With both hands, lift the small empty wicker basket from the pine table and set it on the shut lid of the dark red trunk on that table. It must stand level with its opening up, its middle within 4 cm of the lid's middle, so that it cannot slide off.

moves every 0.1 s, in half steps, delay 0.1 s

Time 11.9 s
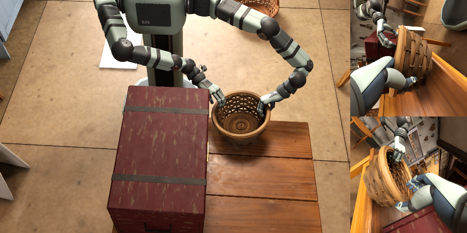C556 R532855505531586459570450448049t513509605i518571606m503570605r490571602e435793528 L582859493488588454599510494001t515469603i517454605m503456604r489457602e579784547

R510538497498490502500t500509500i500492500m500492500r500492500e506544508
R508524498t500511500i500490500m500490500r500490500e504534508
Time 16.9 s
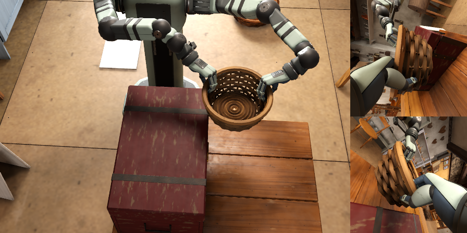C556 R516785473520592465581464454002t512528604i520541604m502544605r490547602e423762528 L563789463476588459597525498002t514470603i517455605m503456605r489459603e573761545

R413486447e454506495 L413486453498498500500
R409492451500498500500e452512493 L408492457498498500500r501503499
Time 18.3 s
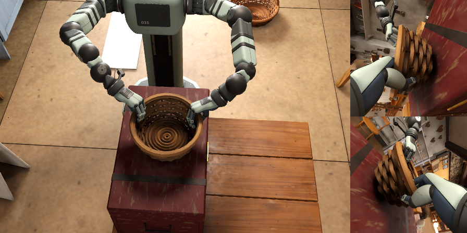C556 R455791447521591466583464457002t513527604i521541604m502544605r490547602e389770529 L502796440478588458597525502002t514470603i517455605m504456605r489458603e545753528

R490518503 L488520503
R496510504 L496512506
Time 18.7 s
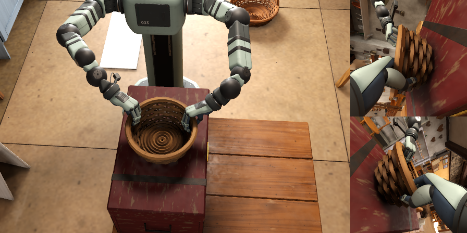C556 R453795447521591466583465457003t513527604i519541604m502544605r490547602e387772530 L500800440478588457597526502002t514470603i517455605m504456605r488457604e545754528

Li499522488m500502500r502504498
Lr502506497
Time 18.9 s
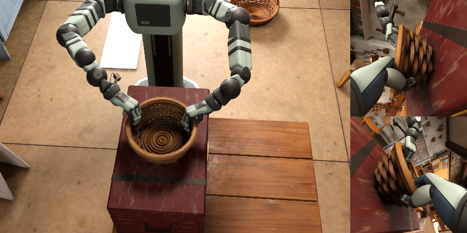C556 R453795447521591465583465457003t513527604i519541604m502544605r490547602e387772530 L500800440478588457597526502002t514470603i517455605m504456605r489458603e545754528

Rt504524489i497489494m502493496r500494497 L498498504500500500500t500478490i499519490m500502499r501505498
Rt502511497i499496498m501497499r500497499 Lt500490497i500508497m500501499r500501500
R498496504t500499500i500501500m499500500r501500500 L500496504t500501500i499500500m500500499r499498501
Rm499501500r501501500 L500494504i500499500m500499500
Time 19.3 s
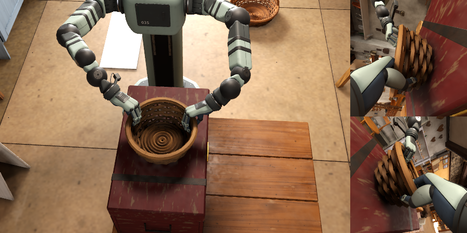C556 R453795447521591466583465457004t512527604i519542604m503545605r489547602e387772530 L500800440478588457597526502003t514471604i518455605m504455605r489458603e545754527

R498494504i500501500 Lm500499500r500498500
R498494504t500500499m500501500r500501500 L500494506t499500500i500500499m500499500r500498500
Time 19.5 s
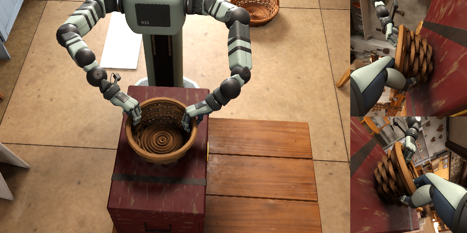C556 R453795447521591465583464457007t512525604i519543604m502546605r490548603e387772530 L500799440478588457597526502006t514472604i517453606m504455605r488457604e545754528

R498494504t500499500i501502500m500503500r500502500 L502492506t499502500i500498500m500497500r500497500
R498492504t500496500i501508501m500507500r500507500 L502490504t499505500i500492500m500492500r500493500
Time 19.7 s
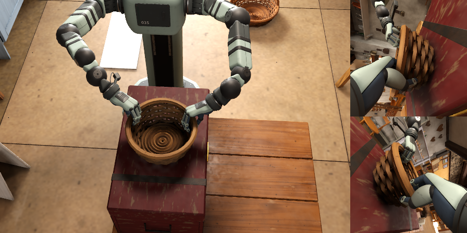C556 R452795447521591465583464457008t512524604i519543604m502546605r490548603e387771530 L500799440478588457597526502007t514473604i517453605m504454605r489455604e545753528

R498490506t501492500i500513501m500512501r500511500 L502490504t499510500i500489500m500489500r500486500
R496482506t500490500i499515501m500512500r500508499 L504484504t499511500i500488500m500488500r500485500
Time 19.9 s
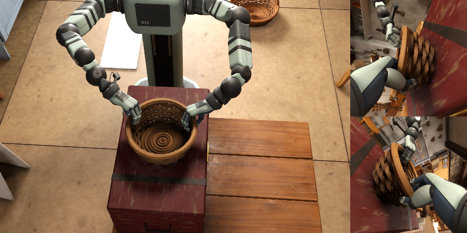C556 R452794447521591465583464457014t512522604i520547604m502550605r490552603e387771530 L500798440478588457597526502014t513475604i517449605m504449605r489451604e545753528

R492472508t500490501i498515501m501512500r500509500 L506472506t500511500i500488500m500487500r501485499
R481450513t500490500i498514500m501512499r500510500 L518450509t500511500i500488500m500487500r501492499
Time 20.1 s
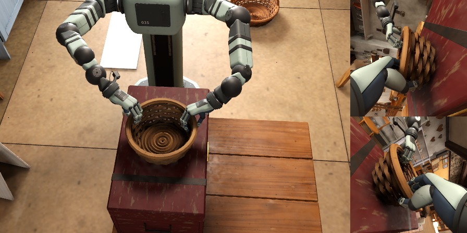C556 R452792448521591465583464457029t513516604i519557605m502558605r490558602e387769530 L501796440478588457597526502029t513482604i517441605m504442605r489441604e546752528

R467430520t500489500i499513500m501512500r500511500 L533428512t500512500i500488500m500488500r501488499
R446426531t500492500i499509500m500509500r500511500e481468517 L555424517t500508500m500492500
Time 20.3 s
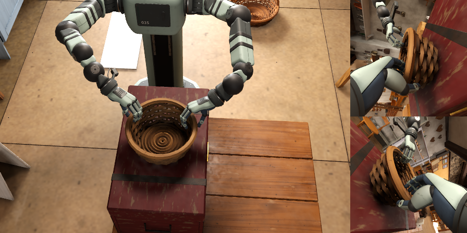C556 R450786449521591465583464457043t512510604i518566605m503566605r490565602e385765532 L503790441478588457597526502043t513489604i517434605m504433605r489435603e547751530

R428440540t500496500 L577440522t500504500
R417462545t501500500 L589462523
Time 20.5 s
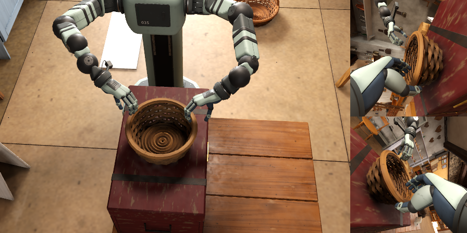C556 R443778452521591465583464457054t512505604i518572605m503571605r490571602e381763535 L510782443478588457597526502053t513494604i517428605m503428605r490428603e551751532

R415480545t500501500m500501500 L589480523
R434490536 L569492520
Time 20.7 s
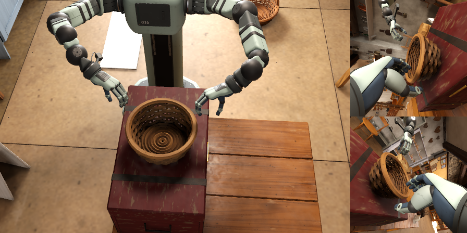C556 R434775457521591465583464457055t513505604i518572606m503572605r490573602e374763539 L520779445478588457597526502055t513495604i517428605m503428605r490427602e555752534

R457496524 L543496514
R479500513 L522498507
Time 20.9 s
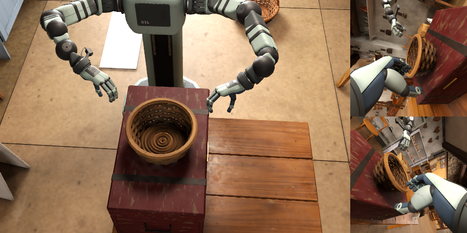C556 R428774460521591465583464457055t513505604i518572606m503573605r490574602e370763541 L527778446477588457597526502055t513495604i517427605m503428605r490427602e557754534

L506500504
R498500502
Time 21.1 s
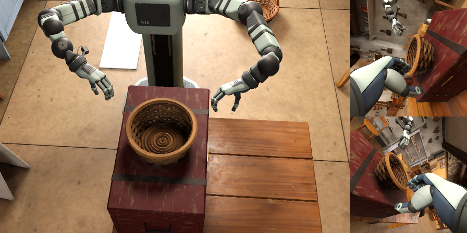C556 R426774461521591465583464457055t512505604i518572606m503573605r490574602e369763542 L529778447477588457597526502055t513495604i517427605m503428605r490427602e558754534

hold
hold
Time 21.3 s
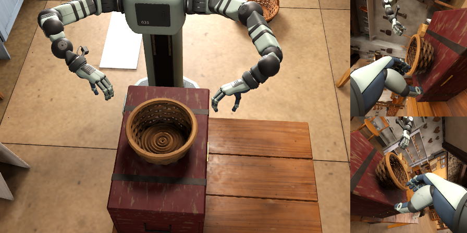C556 R426774461521591465583464457055t512505604i518572606m503573605r490574602e369763542 L529779446478588457597526502055t513495604i517427605m503428605r490427602e558754534

hold
L500498504
R502500504 L502500504
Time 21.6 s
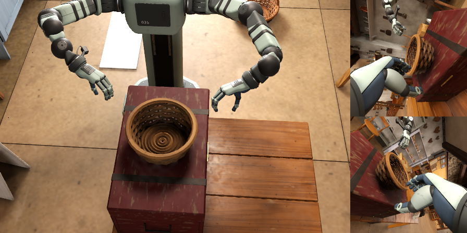C556 R426774461521591465583464457055t512505604i518572606m503573605r490574602e369763542 L529778447478588457597526502055t513495604i517427605m503428605r490427602e558754534

hold
hold
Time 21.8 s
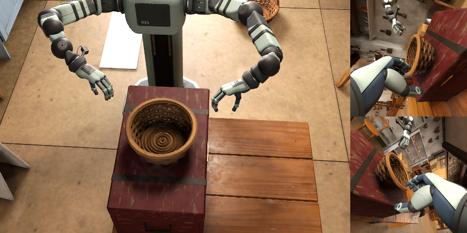C556 R426774461521591465583464457055t512505604i518572606m503573605r490574602e369763542 L529779447478588457597526502055t513495604i517427605m503428605r490427602e558754534

hold
hold
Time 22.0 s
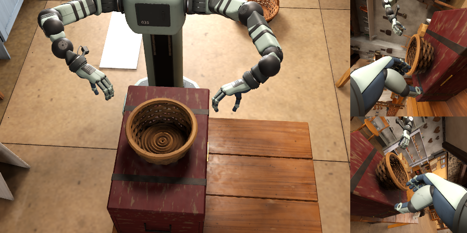C556 R426774461521591465583464457055t512505604i518572606m503573605r490574602e369763542 L529779447478588457597526502055t513495604i517427605m503428605r490427602e558754534

hold
hold
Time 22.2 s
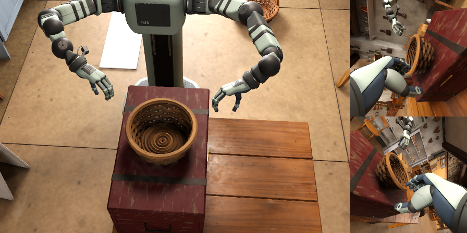C556 R426774461521591465583464457055t512505604i518572606m503573605r490574602e369763542 L529779447478588457597526502055t513495604i517427605m503428605r490427602e558754534

hold
hold
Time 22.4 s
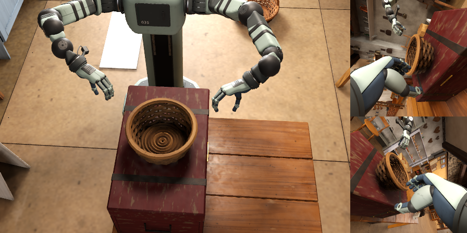C556 R426774461521591465583464457055t512505604i518572606m503573605r490574602e369763542 L529779447478588457597526502055t513495604i517427605m503428605r490427602e558754534

hold
hold
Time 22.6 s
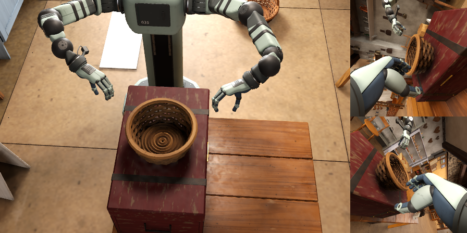C556 R426774461521591465583464457055t512505604i518572606m503573605r490574602e369763542 L529779447478588457597526502055t513495604i517427605m503428605r490427602e558754534

done
